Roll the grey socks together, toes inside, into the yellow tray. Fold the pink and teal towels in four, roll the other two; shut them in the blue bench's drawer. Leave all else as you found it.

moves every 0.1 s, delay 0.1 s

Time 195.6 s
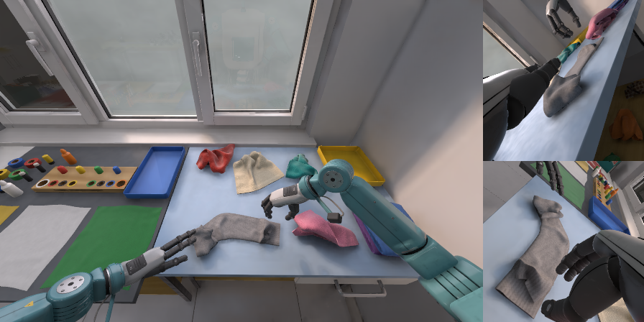C543 R528623320500600500402500521040t515519624i521574625m504575626e596591265 L447644293533590529432544441029t555396574i527357596m504346602e372574222 E500543

L502514502
L501509501
Lt501500500
hold
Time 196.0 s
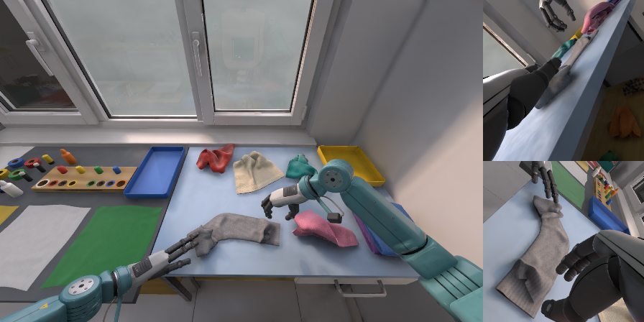C543 R528623320500600500402500521040t515519624i521574625m504575626e596591265 L448651294533590529432544441029t556396574i527357596m504346602e375580222 E500543

L500500500
Lt499500500
hold
L502500503
L505500505
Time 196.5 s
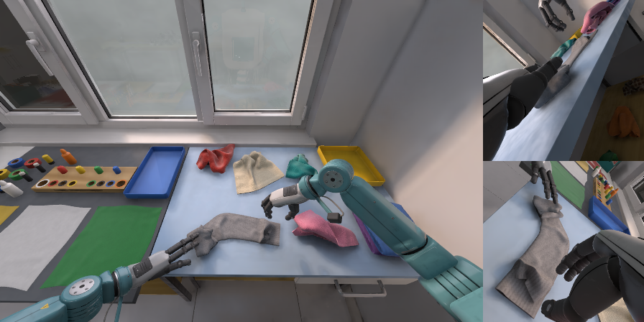C543 R528623320500600500402500521040t515519624i521574625m504575626e596591265 L448651294533590529432543441030t557397574i527357596m504346602e375580222 E500543

L507501507t499499500
L507501506
L507500506t501500500
L507500506t500500501
